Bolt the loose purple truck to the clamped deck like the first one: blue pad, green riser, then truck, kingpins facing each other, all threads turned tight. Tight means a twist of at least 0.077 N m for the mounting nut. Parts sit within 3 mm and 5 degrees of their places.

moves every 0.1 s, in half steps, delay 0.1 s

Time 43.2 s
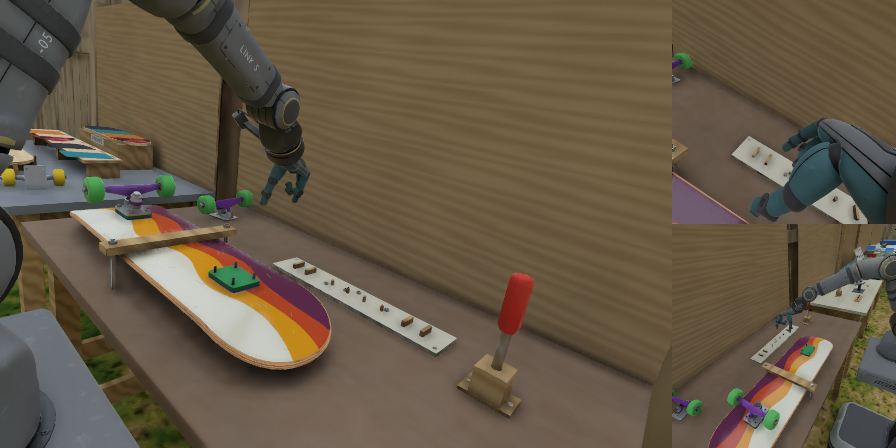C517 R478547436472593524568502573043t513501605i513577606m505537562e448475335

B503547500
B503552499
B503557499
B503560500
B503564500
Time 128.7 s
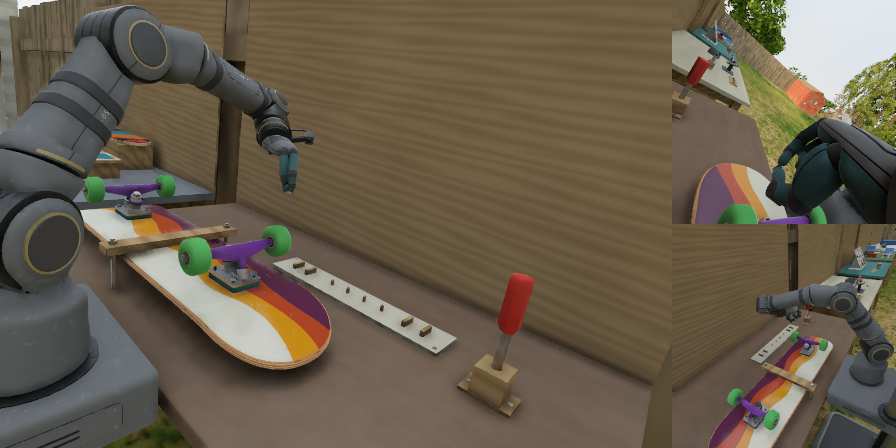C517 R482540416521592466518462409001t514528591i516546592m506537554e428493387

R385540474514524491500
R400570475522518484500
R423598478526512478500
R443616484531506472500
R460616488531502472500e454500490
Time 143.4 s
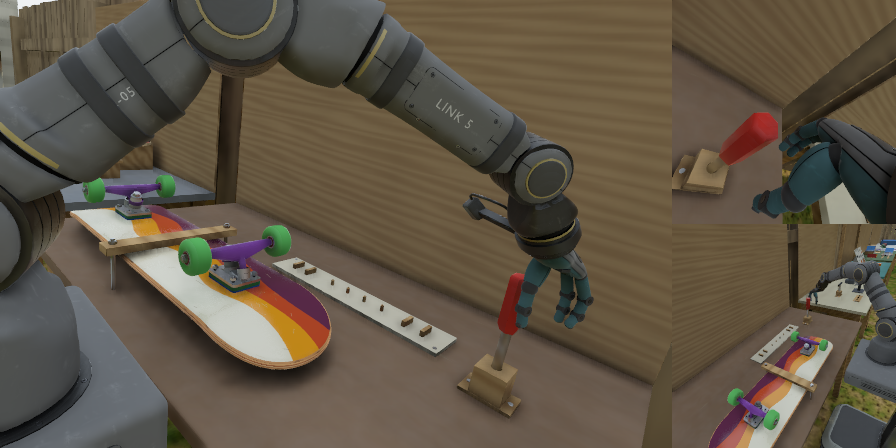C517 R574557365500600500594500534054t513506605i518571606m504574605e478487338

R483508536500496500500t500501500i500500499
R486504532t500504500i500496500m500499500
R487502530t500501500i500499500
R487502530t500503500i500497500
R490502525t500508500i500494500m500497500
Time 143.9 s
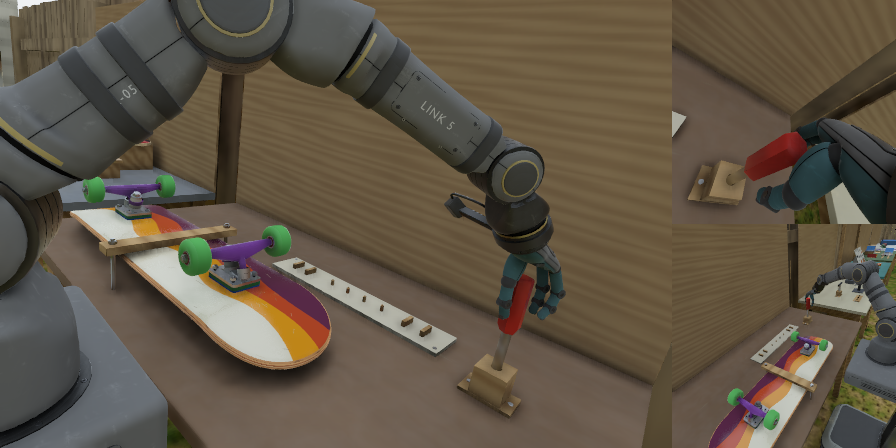C517 R571559372500600500593500536045t513511605i518568605m504569605e476486341

Rt500501500i500499500m500499500
Rt500498500m500499500
Ri500503500
hold
hold
Rt501505500i500495500m500496500
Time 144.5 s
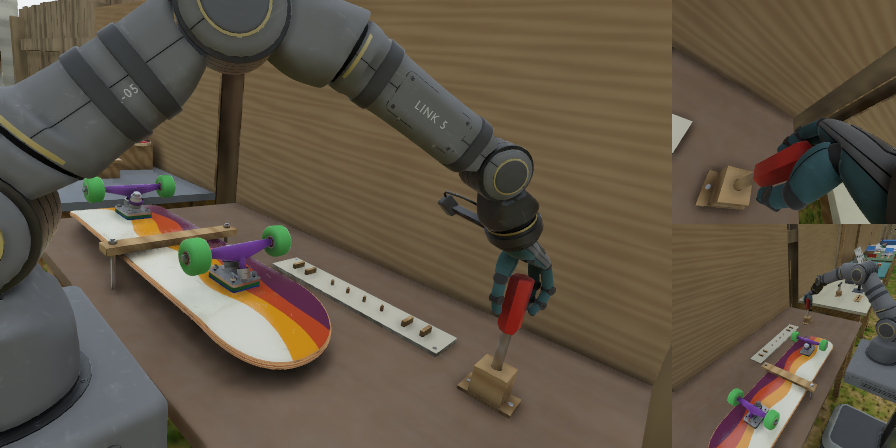C517 R570559375500600500593500536044t513511605i518567605m504568605e475486342

Rt501509500i501497501m499497501
Ri501497501m499497501
Rt501508500i501497501m500497501
Rt501508500m500497501
Rt501508500i500496501m500496501
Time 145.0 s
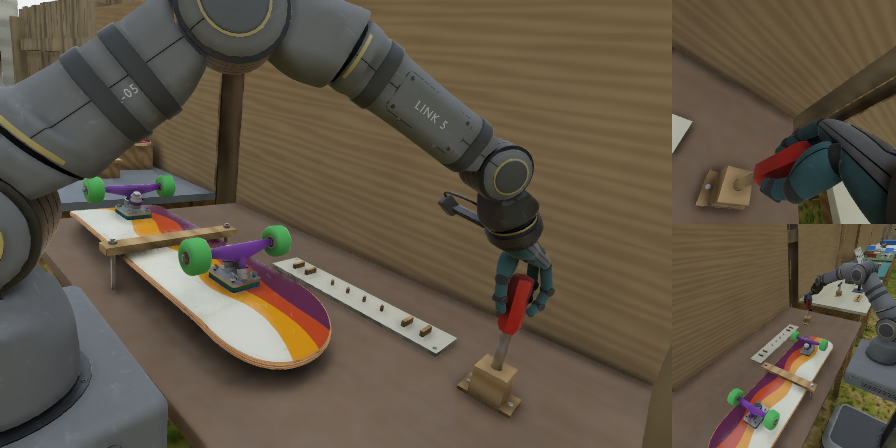C517 R570559375500600500593500536029t514521605i519563606m503563606e475486342

Rt500506500i499495500m500496500
Rt500510499i499494500m500495500
Rt500511498i499493499m500494499
hold
R500500500t499510498
hold
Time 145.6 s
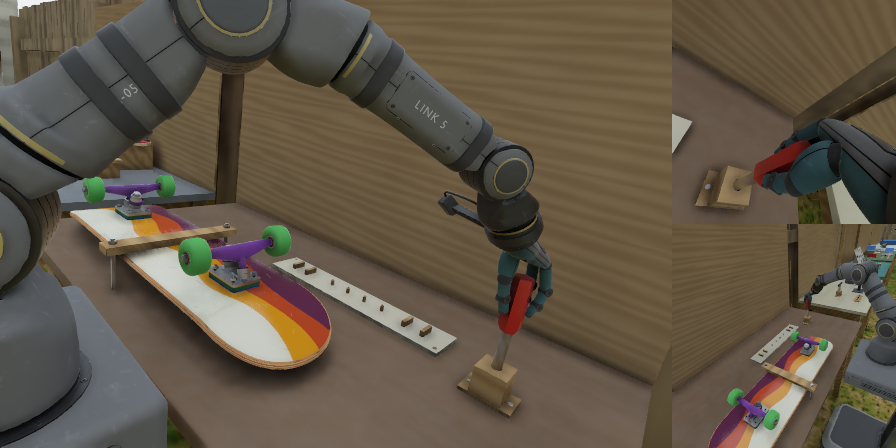C517 R570559375500600500593500536023t514525606i518561607m503560607e475486342

Rt498510498
hold
R500488500
R500468500
R502448499
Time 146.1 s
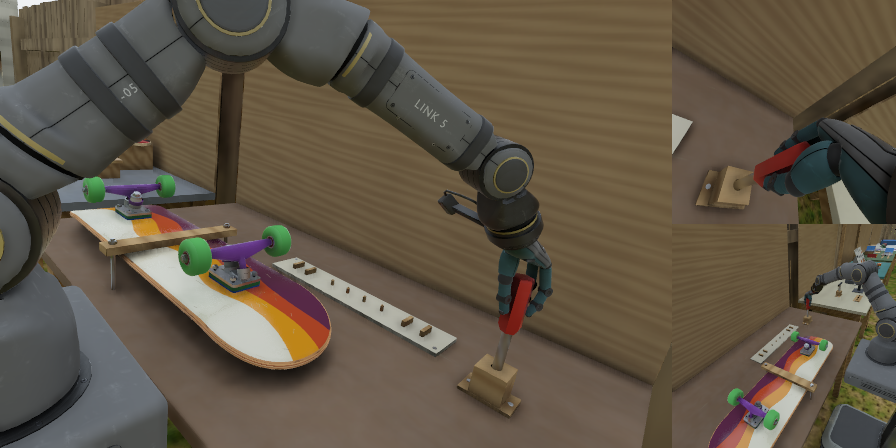C517 R570558375500600500593500536023t512524606i518560607m503560607e475486342

R500434500
R500432500
R500434500
R500450500
R500470500
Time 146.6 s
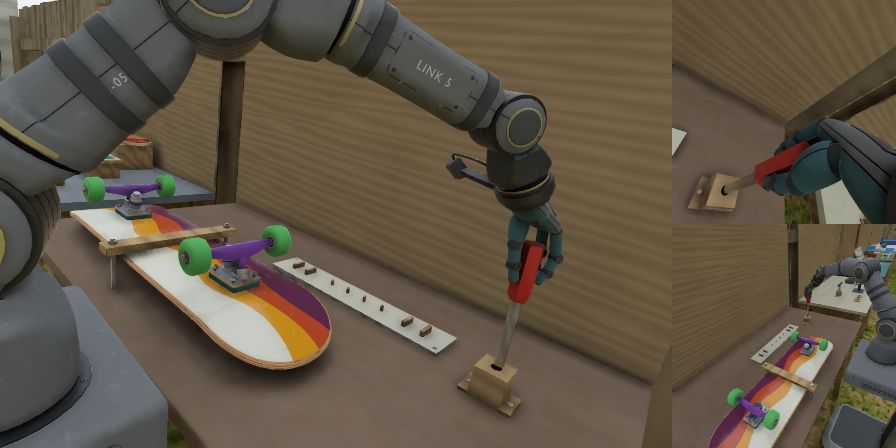C517 R570545375500600500593500536023t512524606i518560607m503560607e473484341

hold
R500496500
hold
hold
R475492509500478500500
R446486516500456500500
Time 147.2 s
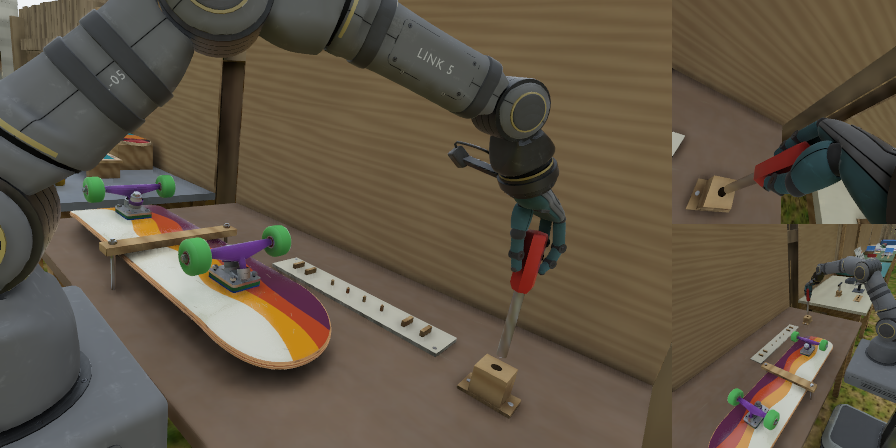C517 R570543375500600500593500536023t512524606i518560607m503560607e472483341

R422480525501436502500
R410478527501426502500
R407478530501422502500
R405476531500420500500
R405476531500420500500
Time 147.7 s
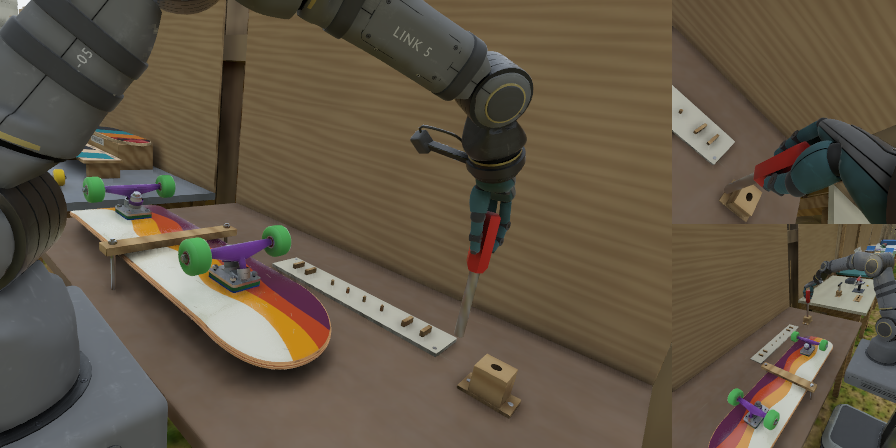C517 R553539380500600500566500575023t512524606i518560607m503560607e466477334

R403476532500420500500
R405478531499420503500
R405478531499420503500
R405478531499420503500
R404476529501422502500
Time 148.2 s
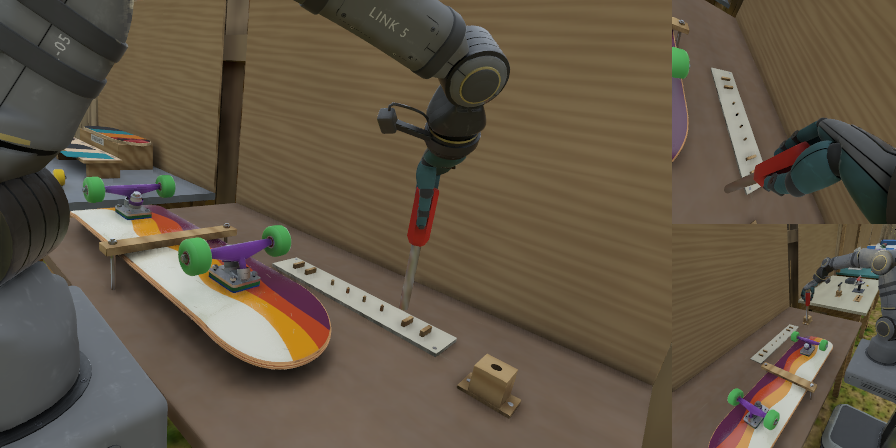C517 R533534387500600499514501599023t512524606i518560607m503560607e462474330

R404476529501422502500
R404476529500420500500
R405476531500420500500
R405478531498420501500
R404478529499422503500
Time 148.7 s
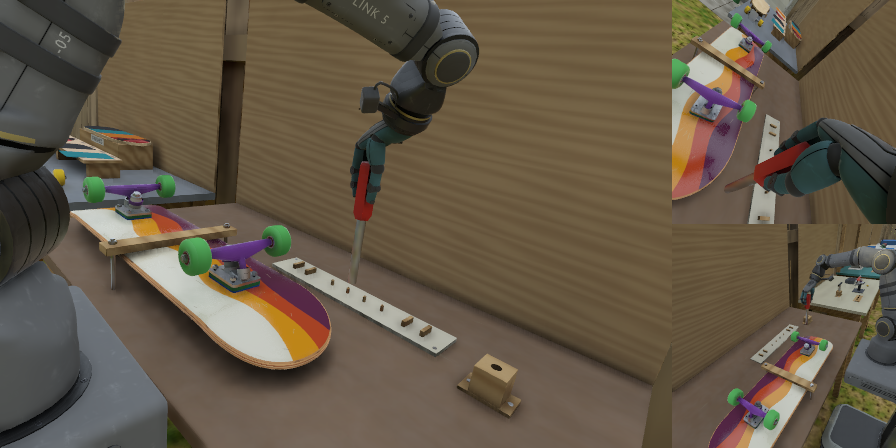C517 R512529393501600499458501591023t512524606i518560607m503560607e459473331

R404478529499422503500
R404476529500422500500
R405476531500422500500
R405476531500422500500
R409478530498422501500
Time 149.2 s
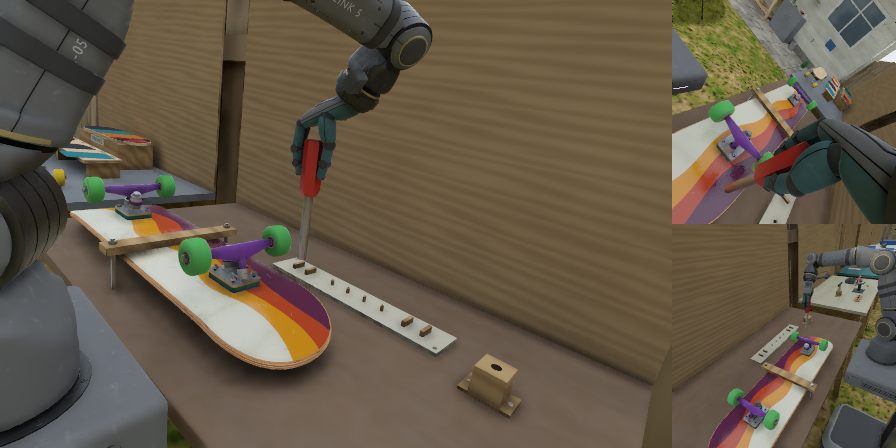C517 R492525400502600499415502552023t512524606i518560607m503560607e459473334

R412480526498426501500
R423482522500436500500
R448488516501458502500
R475492507501478502500
hold
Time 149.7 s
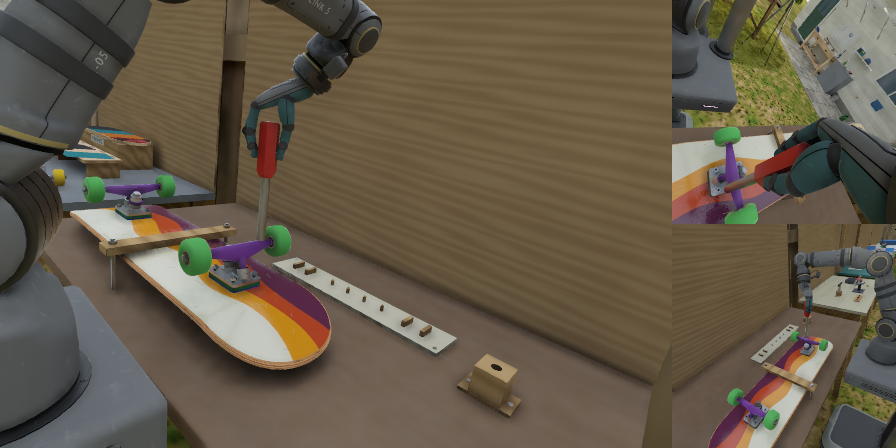C517 R475521405502600500400502509023t512524606i518560607m503560607e458474340

R500498500
hold
hold
R501520497500502500500
R501540496500504500500
R501560496
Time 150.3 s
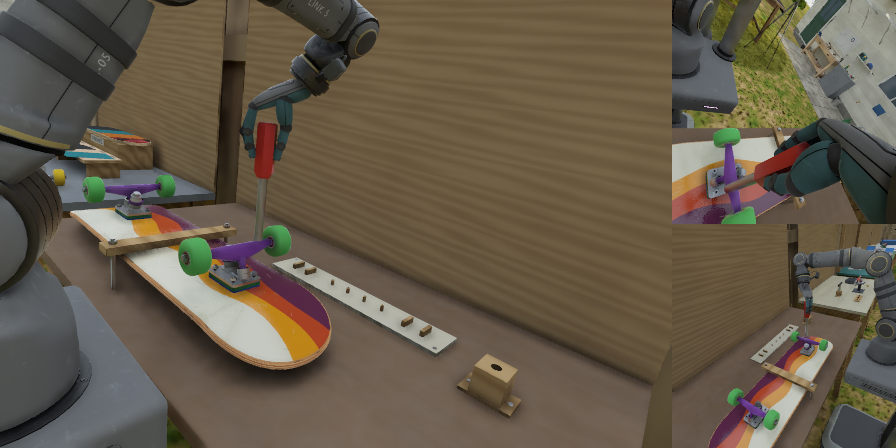C517 R475523405502600500400502508023t512524606i518560607m503560607e459475340

R501564497
R501558497
R501544497
R501526497
hold
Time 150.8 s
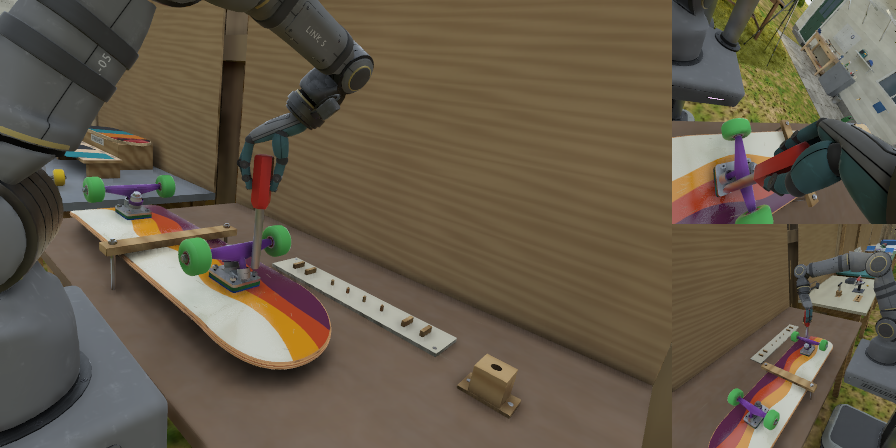C517 R475535404501600500400502509023t512524606i518560607m503560607e459475340

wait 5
R502498499
hold
hold
hold
hold
R502502499
hold
R502504499
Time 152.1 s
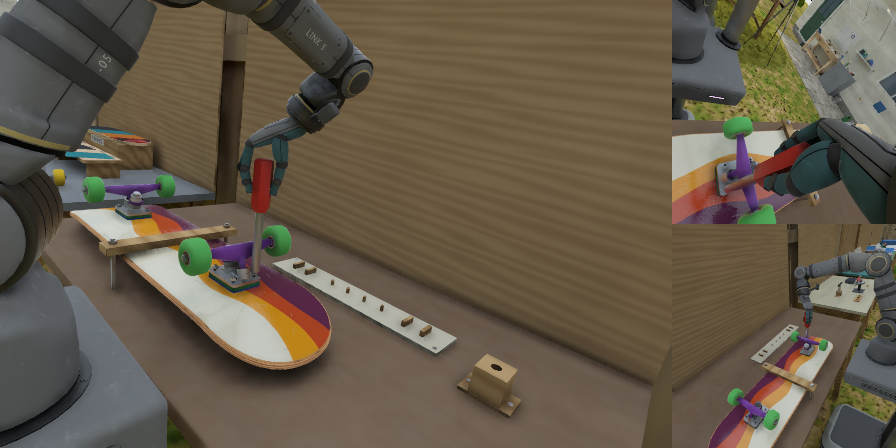C517 R475536404502600500400502509023t512524606i518560607m503560607e460475340

R499504498
R499504498
R502506499
hold
R502506499
hold
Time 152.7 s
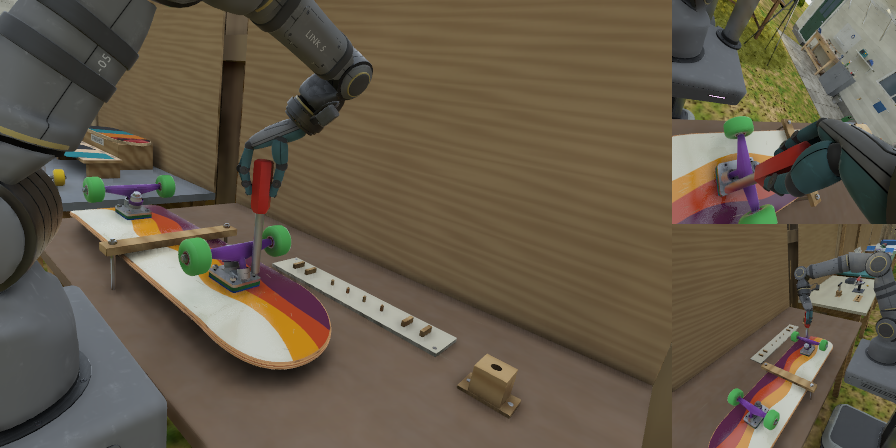C517 R475536404502600500400502509023t512524606i518560607m503560607e460475340

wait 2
R503500501
R503494501
R502492499500504500500
R500492500500508500500
R499494498500516500500
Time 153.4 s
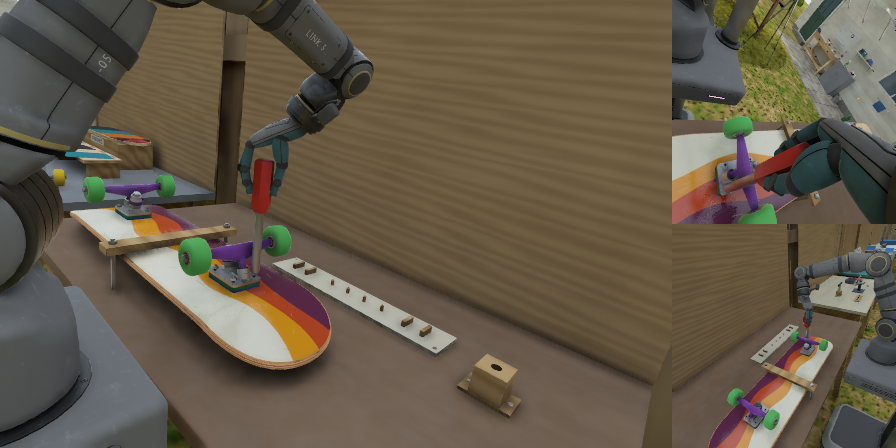C517 R475536404502600500401502510023t512524606i518560607m503560607e460475340

R500496500500524500500
R502498499500532500500
R502500499500534500500
R501500497500530500500
R501500497500524500500
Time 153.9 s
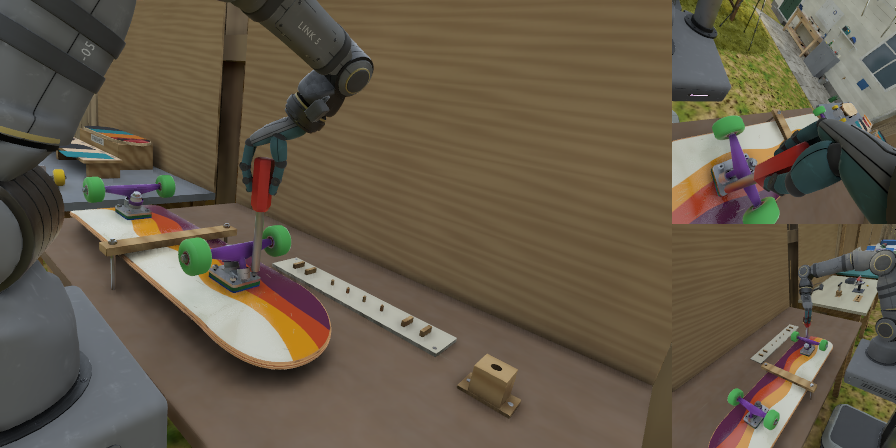C517 R475535404502600499404502529023t512524606i518560607m503560607e456473338

R502498499500516500500
hold
hold
hold
R500502500
R498502501
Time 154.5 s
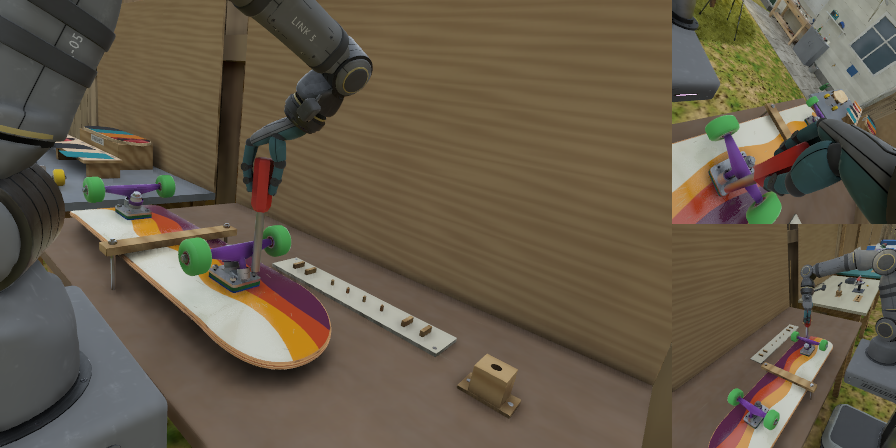C517 R475535404502600499407502538023t512524606i518560607m503560607e454472336

R498504501
hold
R502504499
R502504499
R502506499
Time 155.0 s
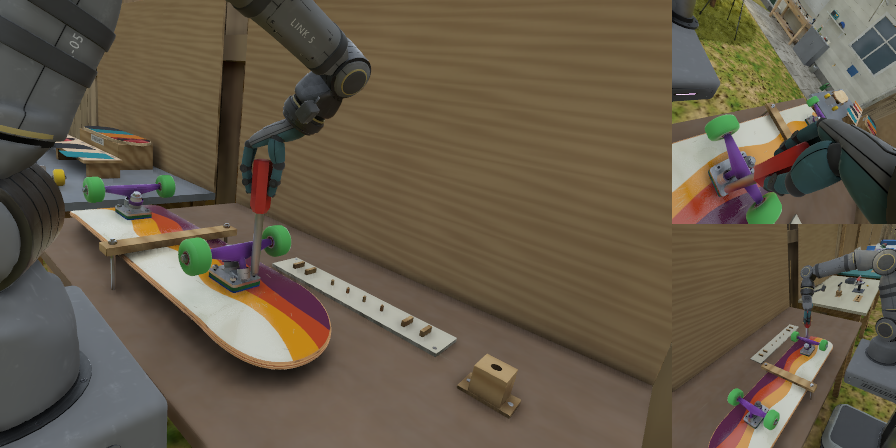C517 R475536404502600499407502538023t512524606i518560607m503560607e454472336

hold
hold
R502506499
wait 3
R502498499
R502492499500498500500
R502490499500494500500
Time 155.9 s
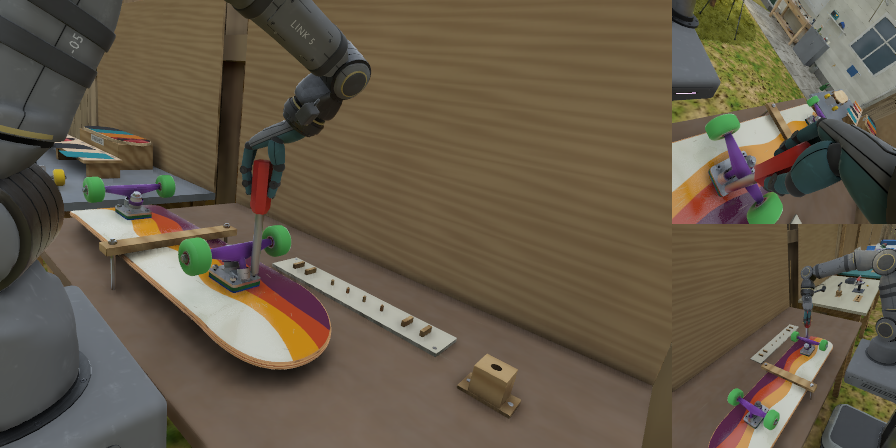C517 R475536404502600499407502537023t511524606i518560607m503560607e454472336

R501492502500488500500
R501494502500478500500
R501496502500470500500
R502498499500464500500
R502500499500462500500
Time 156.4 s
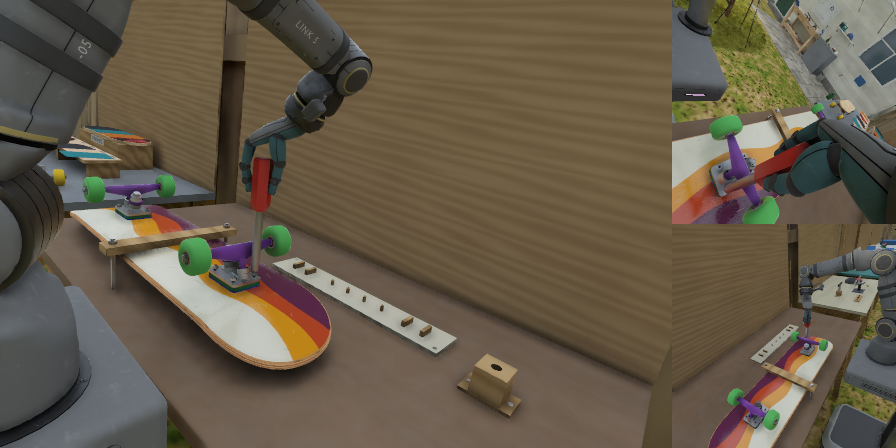C517 R475535404502600500404502527023t511524606i518560607m503560607e456473338

R502500499500460500500
R502500499500458500500
R502500499500460500500
R502500499500460500500
R500500500500466500500
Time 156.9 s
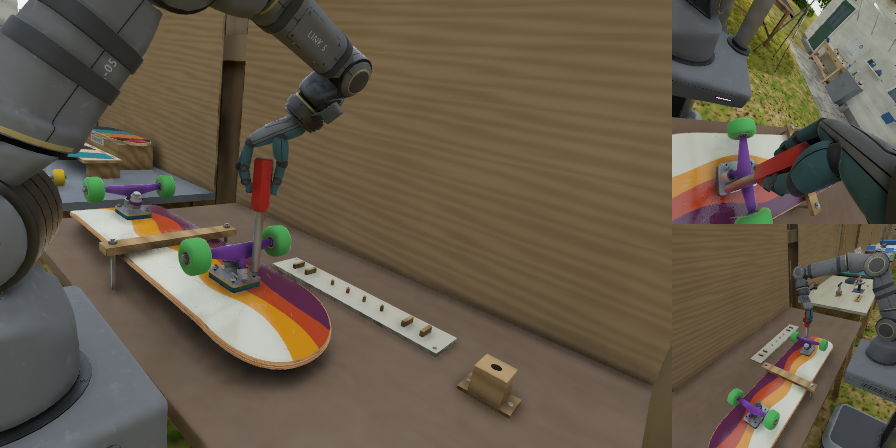C517 R475535404502600500400502498023t511524606i518560607m503560607e461476341

R500498500500472500500
R500500500498482501500
R502498499
hold
hold
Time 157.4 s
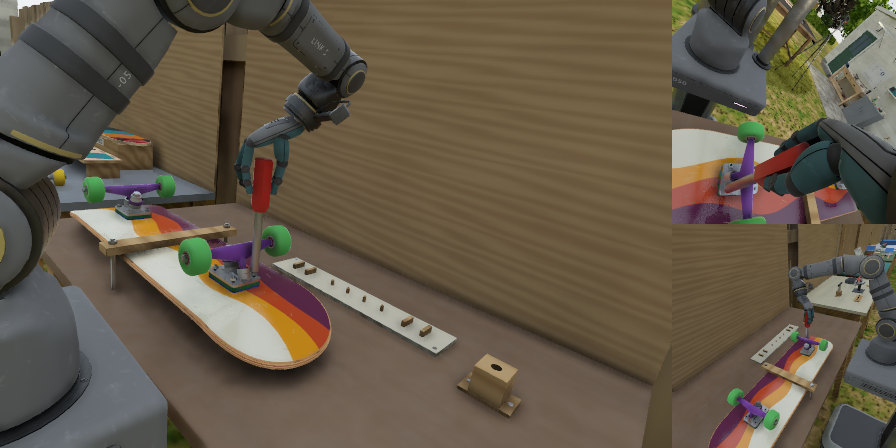C517 R475535404502600500402502479023t511524606i518560607m503560607e463478344

hold
R500500500
R500502500502500499500
hold
R500502500
R499504498
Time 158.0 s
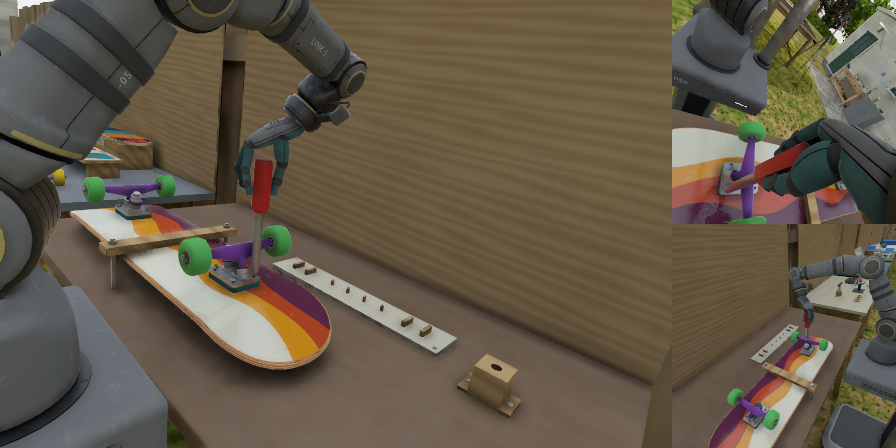C517 R475536404502600500402502479023t511524606i518560607m503560607e463478344

hold
R502504499
R502504499
hold
R502506499
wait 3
R502498499
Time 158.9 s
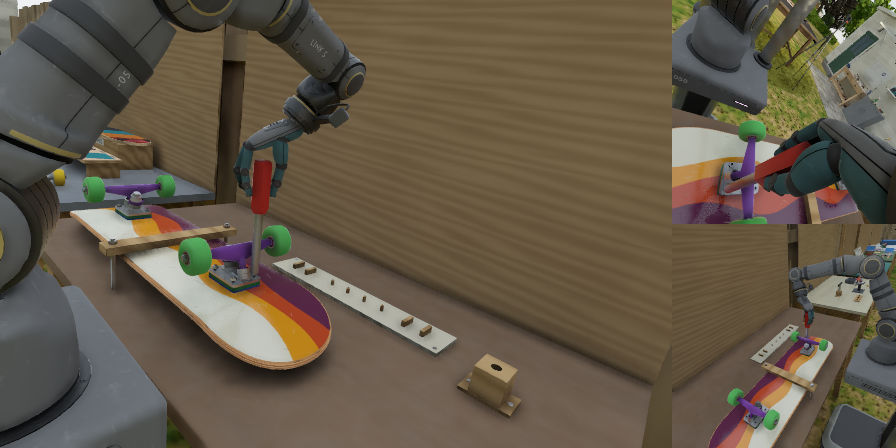C517 R475536404502600501402502479023t511524606i518560607m503560607e463478344

R502492499500502500500
R502490499500508500500
R502490499500516500500
R502494499500528500500
R502496499500536500500
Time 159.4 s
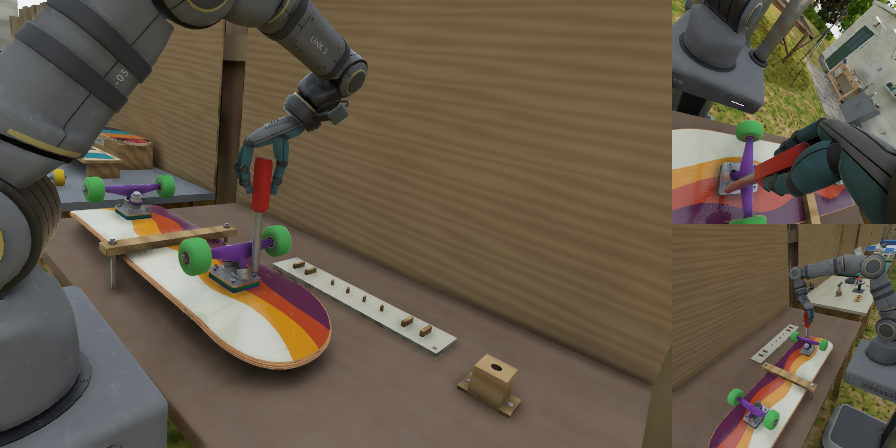C517 R475535404502600500401502484023t511524606i518560607m503560607e462478344

R500500500500542500500
R499498498501544502500
R499500498501544502500
R501498497500544500500
R502500499500546500500
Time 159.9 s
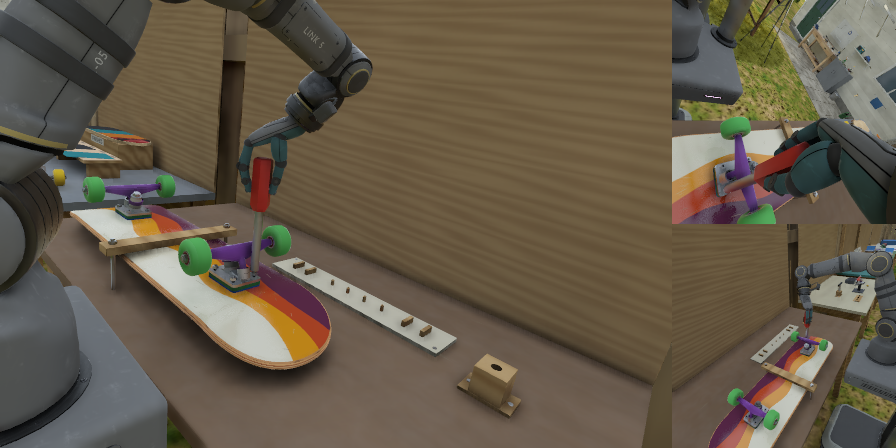C517 R475535404502600500401502515023t511524606i518560607m503560607e459475339

R502500499500546500500
R502500499500546500500
R502498499500544500500
R500498500500538500500
R500498500500532500500
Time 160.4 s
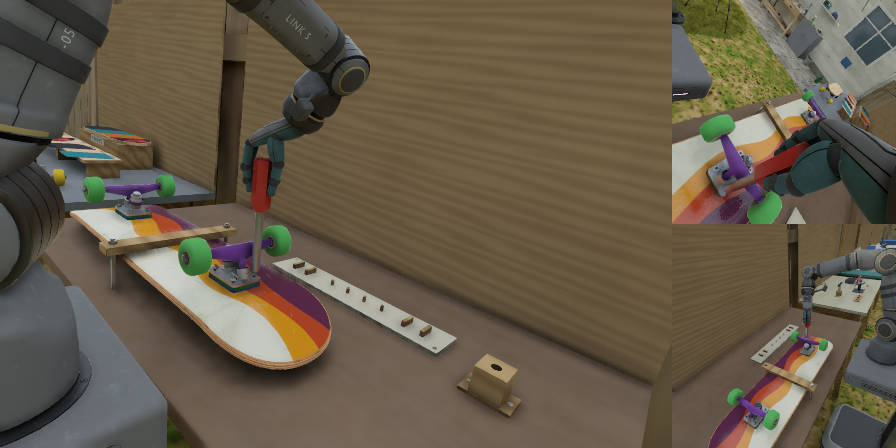C517 R475535404502600499412502547023t511524606i518560607m503560607e452471335

R502500499500522500500
hold
hold
hold
R499500498
R499500498503498501500
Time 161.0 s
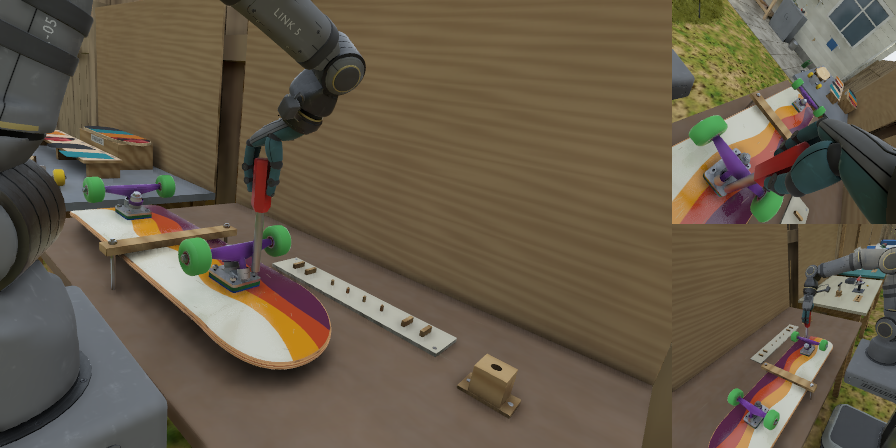C517 R475535404502600499418502557023t511524606i518560607m503560607e449470334

R499502498
hold
R502504499
R502504499
R502506499
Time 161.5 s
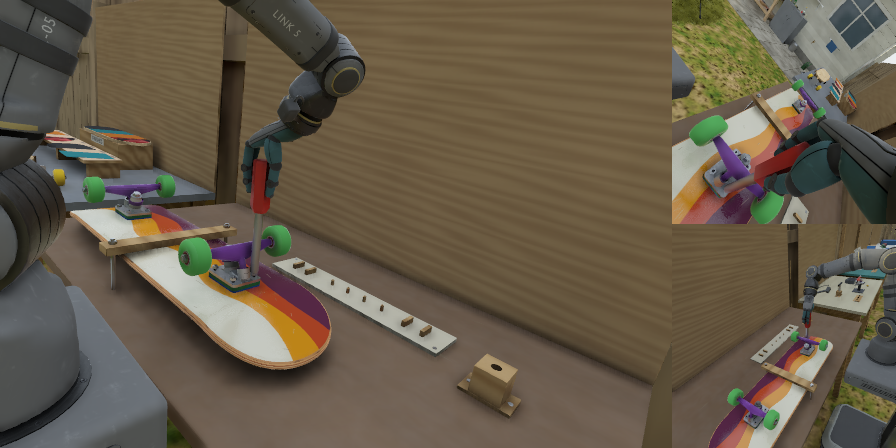C517 R474536404501600500418501557023t511524606i518560607m503560607e449470333

hold
R502506499
hold
R502506499
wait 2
R502498499
R502492499
R503492501498494501500
R503492501500486500500
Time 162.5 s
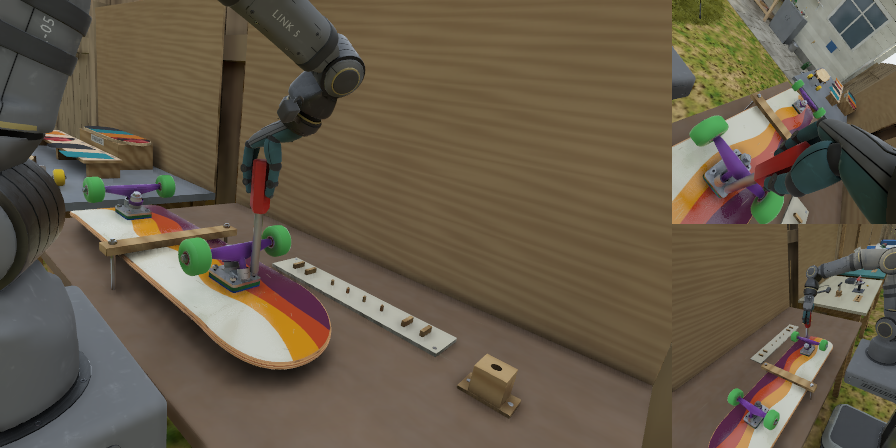C517 R474536404501600500418501557023t511524606i518560607m503560607e449470333

R502496499500474500500
R502498499500466500500
R502500499500460500500
R503500501500458500500
R503500501500456500500
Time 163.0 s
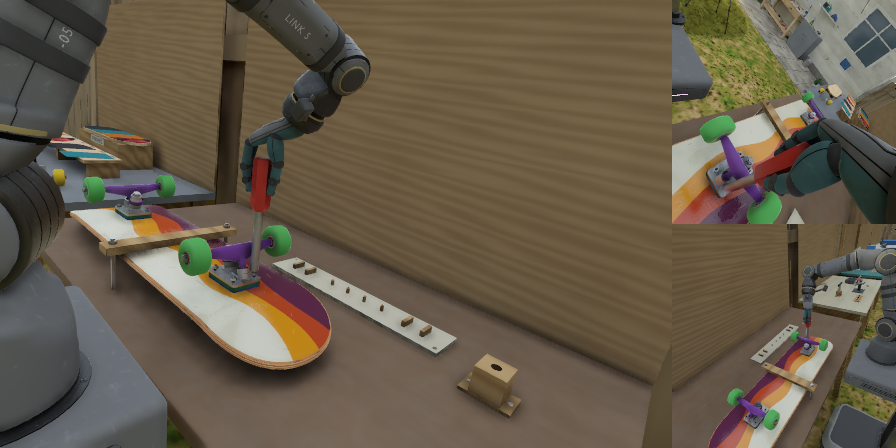C517 R475535404501600500409501541023t511524606i518560607m503560607e453471335

R500500500500458500500
R500500500500462500500
R502500499500470500500
R502498499500480500500
hold
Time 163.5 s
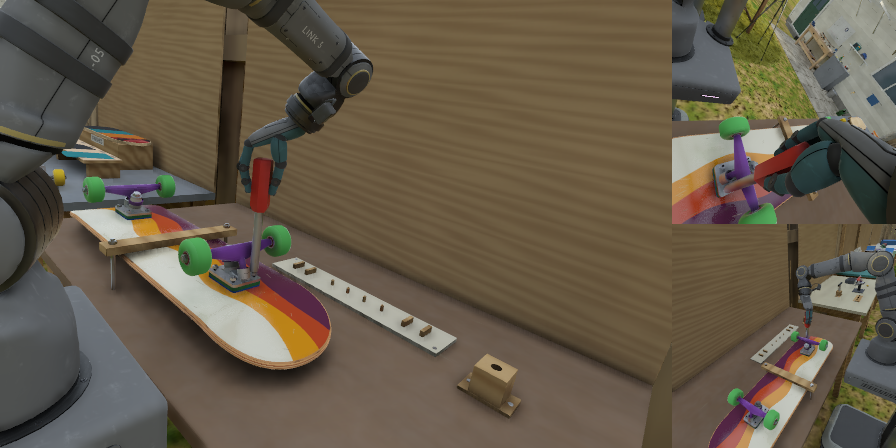C517 R475535404501600500401501513023t511524606i518560607m503560607e458474339

R500498500
hold
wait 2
R502500499
R502502499498500501500
hold
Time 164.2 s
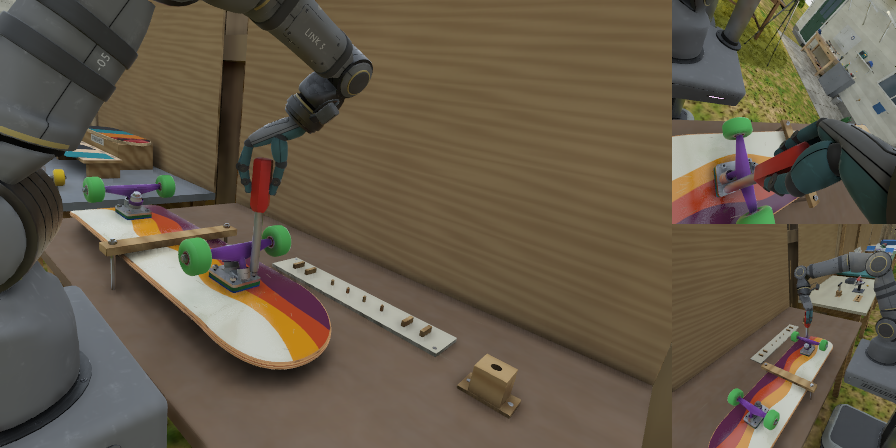C517 R475535404501600500400501508023t511524606i518560607m503560607e459475340

R502502499
R502504499
R502504499
R502504499
R502506499
hold
R502506499
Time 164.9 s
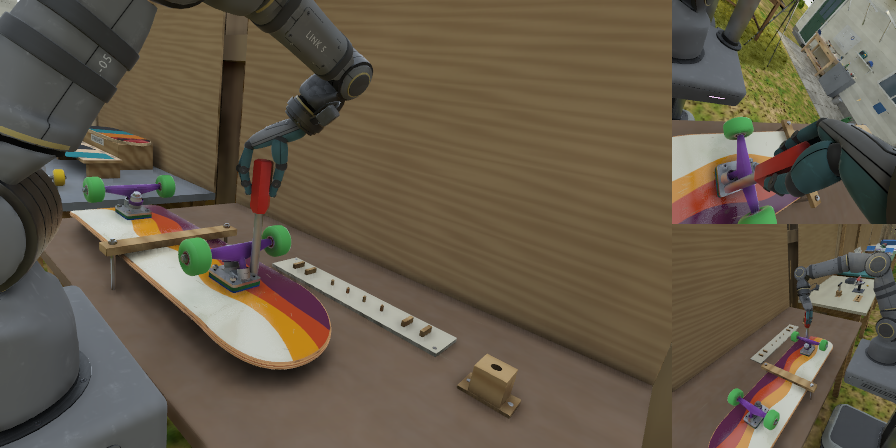C517 R475536404501600500400501508023t511524606i518560607m503560607e460475340

hold
hold
R503502501
R503498501
R503496501
R502494499
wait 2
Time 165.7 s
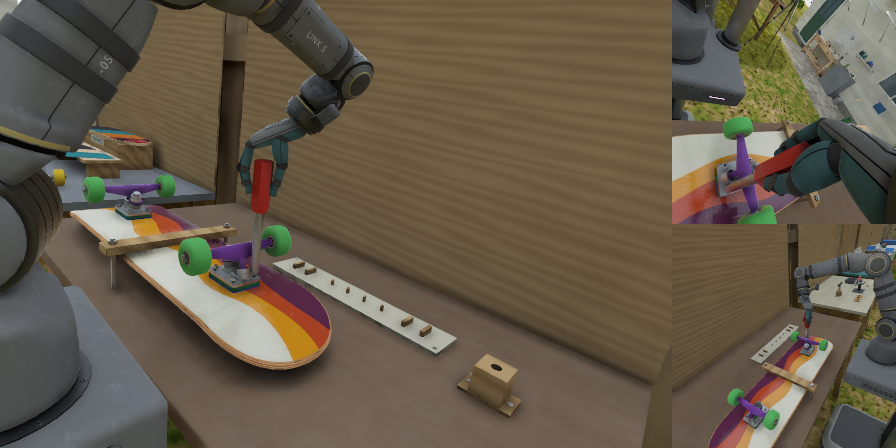C517 R475536404501600499400501508023t511524606i518560607m503560607e460475340

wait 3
R500500500
R500502500502500499500
hold
R502504499
R502504499
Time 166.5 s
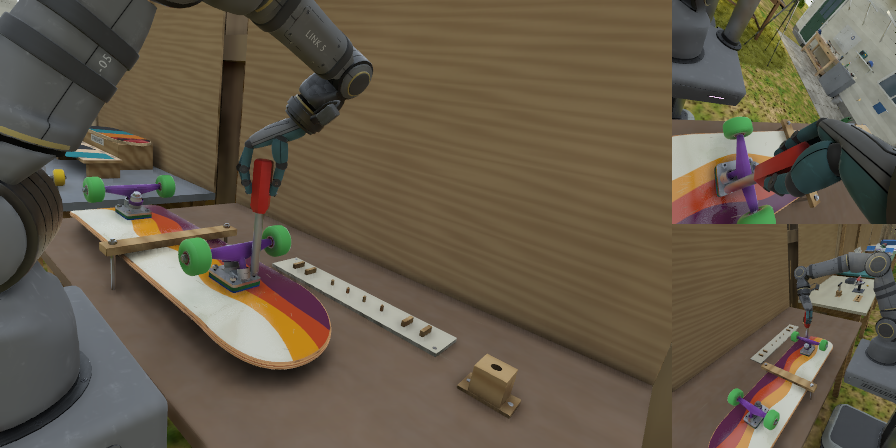C517 R475536404501600500400501508023t511524606i518560607m503560607e460475340

R502504499
R502506499
hold
R502506499
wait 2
R502502499
R502498499
R502494499
R500494500
R500494500
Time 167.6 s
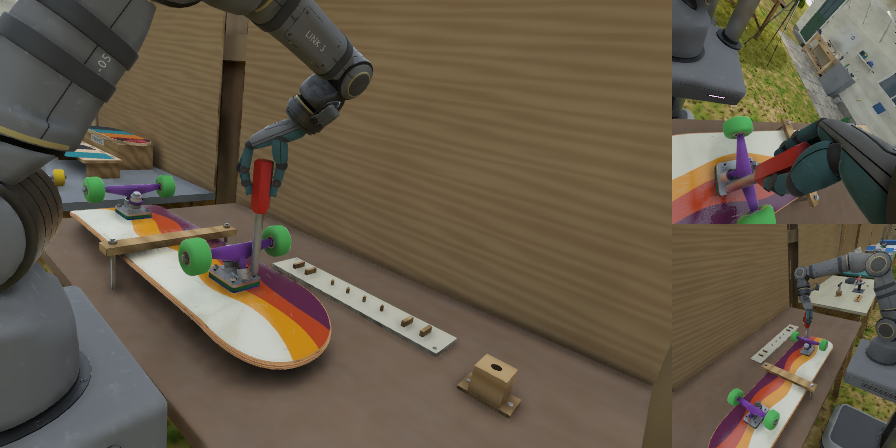C517 R475536404501600500400501508023t511524606i518560607m503560607e460475340

hold
hold
hold
R502500499497500499500
R502502499
hold
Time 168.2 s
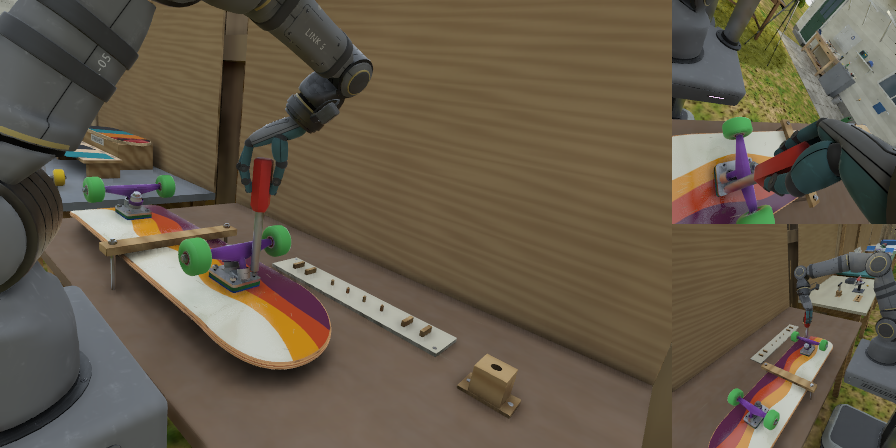C517 R475535404502600500400502508023t511524606i518560607m503560607e459475340

R502502499
R500504500
R500506500
hold
R502506499
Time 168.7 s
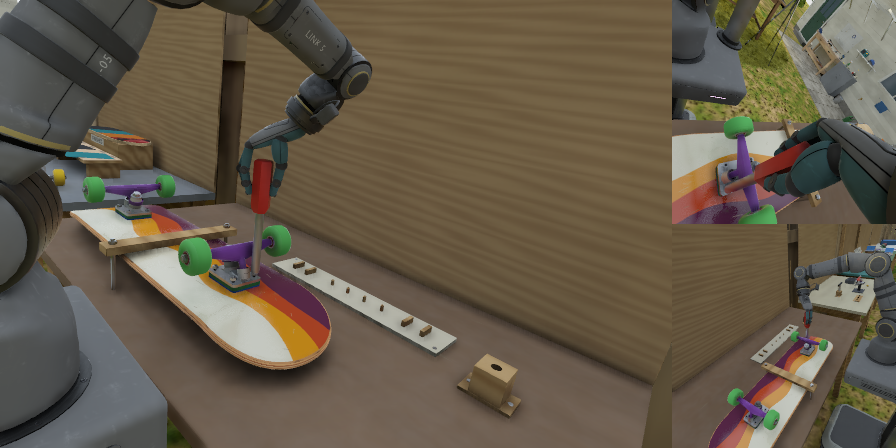C517 R475536404502600499400502508023t511524606i518560607m503560607e460475340

hold
R502506499
R502506499
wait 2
R502500499
R502494499
R502492499500504500500
R502492499500508500500
R501494497500514500500
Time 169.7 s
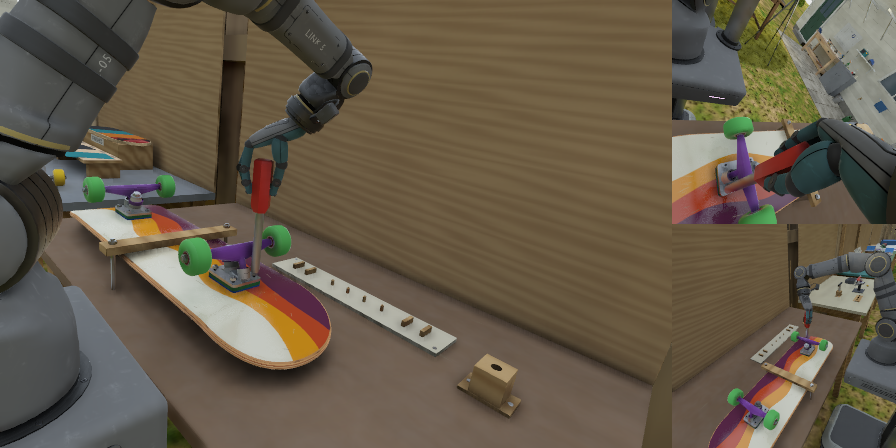C517 R475536404502600499400502509023t511524606i518560607m503560607e459475340

R501498497500520500500
R500500500500522500500
R502500499500520500500
hold
hold
